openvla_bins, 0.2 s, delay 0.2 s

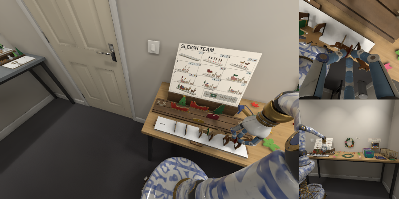R 421 180 518, -5 68 73, 94 28 -19, 12, tips 0 -16 147, 11 7 146, -11 7 146. Base. Head 16 48. Camera 604, 0 -67 -74

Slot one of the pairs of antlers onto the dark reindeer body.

129 114 115 128 124 123 29 128 128 128 128 128 128 127 128 128 128 128 128 128 128
